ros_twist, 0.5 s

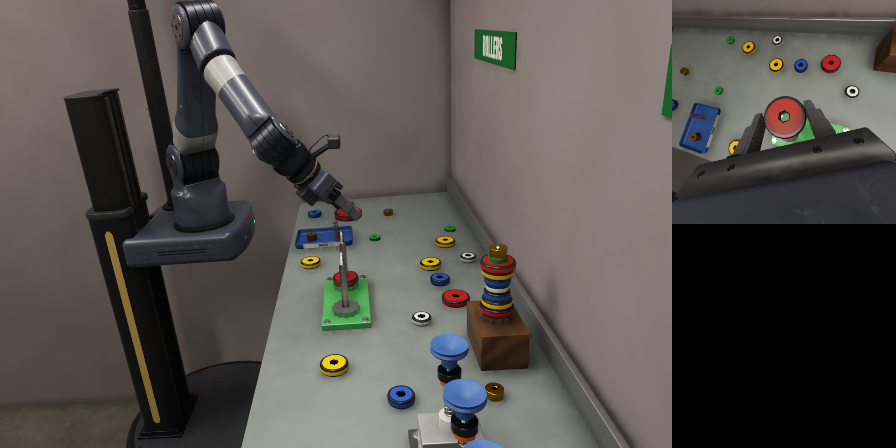R 456 -272 204, 57 30 -76, 46 -89 0, 57. Base. Camera 487 -1329 580, -5 93 -36, 100 2 -9

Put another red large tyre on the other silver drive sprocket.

twist: {linear: {x: -0.037, y: -0.171, z: -0.030}, angular: {x: 0.01, y: 0.00, z: -0.21}}
gripper: {position: 0.049}
cmd_vel: {linear: {x: 0.000, y: 0.000}, angular: {z: 0.000}}
